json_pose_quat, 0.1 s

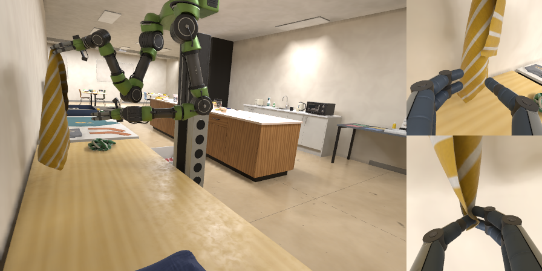R 610 -144 1439, 93 -8 -35, 9 100 3, 0, tips 0 -6 142, 12 5 145, -12 5 144. L 444 -13 1126, 83 -54 -15, -54 -84 0, 35, tips 0 26 146, 12 -25 147, -12 -26 146. Base. Camera 616 1260 1309, -54 -81 -21, -84 54 7
{"right": {"position": [0.610, -0.144, 1.439], "rotation": [0.569, 0.046, 0.821, -0.016], "gripper": 0.000, "thumb": [0.000, -0.006, 0.142], "index": [0.012, 0.005, 0.145], "middle": [-0.012, 0.005, 0.144]}, "left": {"position": [0.444, -0.013, 1.126], "rotation": [0.185, 0.727, -0.214, 0.625], "gripper": 0.035, "thumb": [0.000, 0.026, 0.146], "index": [0.012, -0.025, 0.147], "middle": [-0.012, -0.026, 0.146]}, "base": [0.000, 0.000, 0.000]}

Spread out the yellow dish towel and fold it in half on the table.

{"right": {"position": [0.608, -0.138, 1.457], "rotation": [0.573, 0.043, 0.818, -0.027], "thumb": [0.000, 0.013, 0.131], "index": [0.012, -0.011, 0.137], "middle": [-0.012, -0.011, 0.137]}, "left": {"position": [0.441, -0.020, 1.126], "rotation": [0.183, 0.725, -0.212, 0.630], "gripper": 0.034, "index": [0.012, -0.026, 0.147]}}
